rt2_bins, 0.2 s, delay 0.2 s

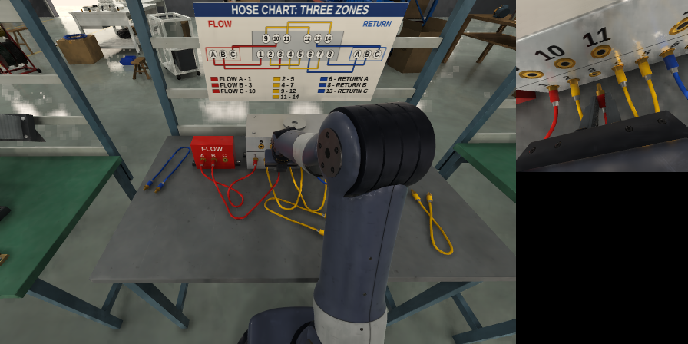R 601 73 60, 49 -1 -87, 0 -100 1, 15. Base. Head 0 44. Camera 23 154 585, 72 0 -69, 0 -100 0

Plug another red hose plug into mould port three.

0 136 127 128 130 128 130 254 128 128 128 128 128
